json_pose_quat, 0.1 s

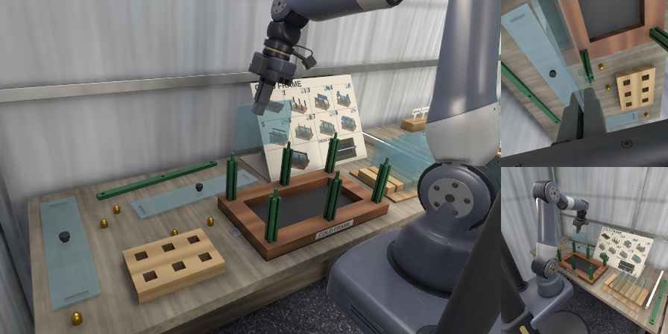R 479 138 262, 0 30 -95, -100 1 0, 3. Base. Camera -154 569 504, 74 -49 -46, -53 -85 6
{"arm": {"position": [0.479, 0.138, 0.262], "rotation": [0.107, -0.696, 0.702, 0.106], "gripper": 0.003}, "base": [0.000, 0.000, 0.000]}

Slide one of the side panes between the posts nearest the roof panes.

{"arm": {"position": [0.478, 0.139, 0.253], "gripper": 0.000}}
